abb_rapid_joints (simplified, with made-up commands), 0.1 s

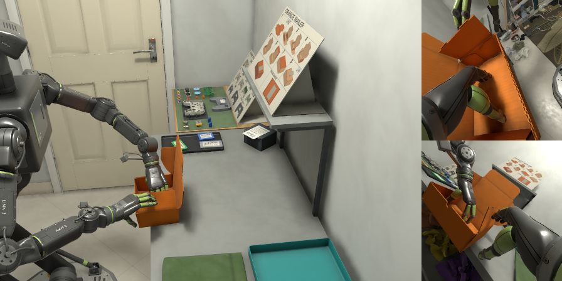R joints -3 53 -40 118 -45 -17 81, 409 -152 852, 55 29 -78, 65 44 62, 90, tips 15 -5 124, 20 100 126, 4 100 125, -12 101 121, -28 100 105. L joints 50 26 -77 80 77 -45 -36, 454 6 774, 1 -2 -100, -18 98 -3, 96, tips 15 12 123, 21 -101 126, 5 -101 124, -12 -105 122, -28 -103 103. Torso joints 461. Base. Camera 476 -1337 1850, 13 85 -52, 99 -16 -1
T_ROB_R: MoveAbsJ [-3.3,53.5,-40.4,118.2,-44.7,-16.5,81.5], v10, fine, tool0;
T_ROB_R: g_MoveTo 90.5;
T_ROB_R: Set_thumb [14.8,-5.4,124.4];
T_ROB_R: Set_index [20.0,99.7,125.7];
T_ROB_R: Set_middle [4.2,100.4,125.4];
T_ROB_R: Set_ring [-12.0,101.2,121.2];
T_ROB_R: Set_little [-28.3,100.4,104.5];
T_ROB_L: MoveAbsJ [50.2,25.6,-77.3,80.4,77.5,-45.0,-36.4], v10, fine, tool0;
T_ROB_L: g_MoveTo 96.0;
T_ROB_L: Set_thumb [15.5,12.4,123.0];
T_ROB_L: Set_index [20.9,-101.2,125.7];
T_ROB_L: Set_middle [4.9,-101.1,123.5];
T_ROB_L: Set_ring [-12.5,-104.7,121.7];
T_ROB_L: Set_little [-28.2,-103.3,102.9];
Set_torso [460.6];
Set_base [0.0,0.0,0.0];

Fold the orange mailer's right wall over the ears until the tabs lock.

T_ROB_R: MoveAbsJ [-3.0,53.5,-40.5,118.1,-44.2,-16.1,81.6], v20, fine, tool0;
T_ROB_R: g_MoveTo 94.2;
T_ROB_R: Set_thumb [14.9,-6.6,124.1];
T_ROB_R: Set_index [22.1,104.3,124.6];
T_ROB_R: Set_middle [4.2,100.6,125.4];
T_ROB_R: Set_ring [-12.0,101.0,121.2];
T_ROB_R: Set_little [-28.3,100.3,104.7];
T_ROB_L: MoveAbsJ [49.3,24.9,-77.9,78.0,77.7,-44.9,-37.8], v150, fine, tool0;
T_ROB_L: Set_thumb [15.2,9.6,124.2];
T_ROB_L: Set_index [20.9,-103.6,124.8];
T_ROB_L: Set_middle [3.8,-103.6,125.4];
T_ROB_L: Set_ring [-12.4,-104.3,121.7];
T_ROB_L: Set_little [-28.0,-102.7,103.1];
Set_base [-0.1,0.0,0.0];
